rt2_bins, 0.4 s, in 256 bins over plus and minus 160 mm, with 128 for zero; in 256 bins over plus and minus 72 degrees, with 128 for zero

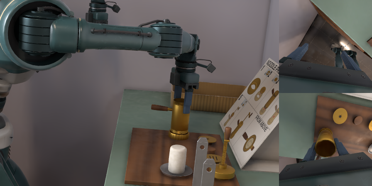R 558 -39 916, 1 1 -100, -3 -100 -1, 57. L 415 424 1049, 0 0 -100, 0 -100 0, 110. Base. Camera -181 -1300 1328, 41 88 -25, 91 -40 7

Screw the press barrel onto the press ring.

0 128 128 119 128 128 128 146 128 128 128 128 128 128 0 128 128 128
